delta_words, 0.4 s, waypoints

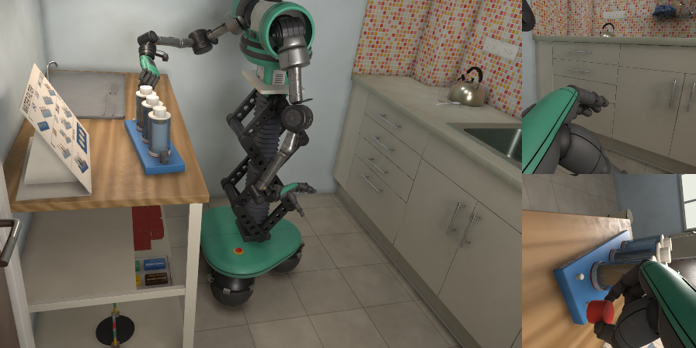R -398 563 1644, -36 86 -36, 71 0 -71, 13, tips 14 27 124, 15 66 125, 7 45 63, -10 42 56, -22 42 50. L 293 880 1470, 83 55 -7, -38 48 -79, 96, tips 15 12 123, 21 -106 124, 4 -106 125, -13 -107 122, -28 -104 102. Base. Camera 1532, 6 47 88, 99 -12 0

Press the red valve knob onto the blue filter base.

R right 47 down 15 near 44 ccw 13 close 13t505540481i509459477m500500500r500500500l500500500 L right 0 B500500500
